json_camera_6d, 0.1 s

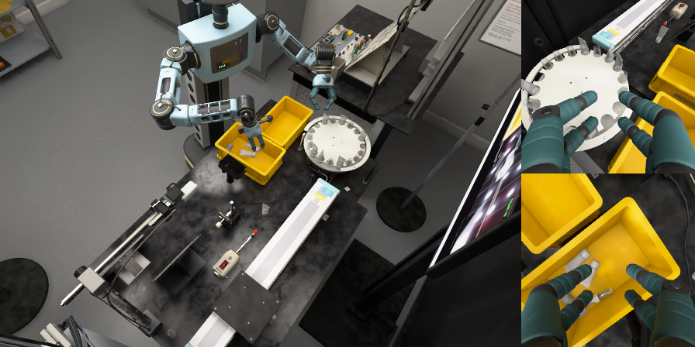R -20 -132 1451, 16 50 85, 31 79 -53, 40, tips 18 -27 131, 19 29 132, -19 29 132, -19 -28 132. L 261 -285 1481, -2 97 22, -100 0 -6, 24, tips 19 20 131, 19 -20 131, -19 -20 131, -19 21 131. Base. Camera 2110, 5 -53 -85
{"right": {"position": [-0.020, -0.132, 1.451], "rotation": [0.937, -0.348, 0.033, 0.313, 0.791, -0.525], "gripper": 0.040, "thumb": [0.018, -0.027, 0.131], "index": [0.019, 0.029, 0.132], "middle": [-0.019, 0.029, 0.132], "ring": [-0.019, -0.028, 0.132]}, "left": {"position": [0.261, -0.285, 1.481], "rotation": [0.062, 0.224, -0.972, -0.998, -0.002, -0.064], "gripper": 0.024, "thumb": [0.019, 0.020, 0.131], "index": [0.019, -0.020, 0.131], "middle": [-0.019, -0.020, 0.131], "ring": [-0.019, 0.021, 0.131]}, "base": [0.000, 0.000, 0.000]}

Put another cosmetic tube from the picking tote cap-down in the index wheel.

{"right": {"position": [-0.022, -0.136, 1.455], "rotation": [0.973, -0.212, -0.089, 0.139, 0.852, -0.505], "gripper": 0.029, "thumb": [0.018, -0.022, 0.130], "index": [0.019, 0.024, 0.130], "middle": [-0.019, 0.024, 0.130], "ring": [-0.019, -0.024, 0.130]}, "left": {"position": [0.261, -0.285, 1.482], "rotation": [0.062, 0.225, -0.972, -0.998, -0.002, -0.064], "gripper": 0.024, "thumb": [0.019, 0.020, 0.131], "index": [0.019, -0.020, 0.131], "middle": [-0.019, -0.020, 0.132], "ring": [-0.019, 0.020, 0.131]}, "base": [0.000, 0.000, 0.000]}
